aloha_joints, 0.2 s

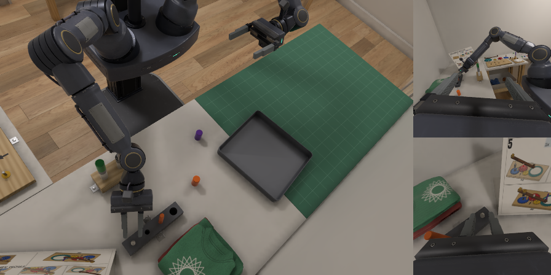R joints 36 51 21 79 62 -32 98, 666 -495 848, 63 -45 -63, -58 -82 0, 30. L joints 9 28 1 95 60 86 44, 457 78 1099, -10 -99 -11, -97 13 -22, 110. Torso joints 474. Base. Camera 816 -561 1726, -25 44 -86, 65 73 18
[0.153, 0.494, 0.023, 1.655, 1.048, 1.507, 0.764, 1.00, 0.620, 0.882, 0.373, 1.376, 1.077, -0.561, 1.718, 0.27, 0.474, 0.000, 0.000, 0.000]

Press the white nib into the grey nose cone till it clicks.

[0.153, 0.494, 0.023, 1.655, 1.048, 1.507, 0.764, 1.00, 0.623, 0.910, 0.370, 1.349, 1.050, -0.554, 1.734, 0.27, 0.474, 0.000, 0.000, 0.000]
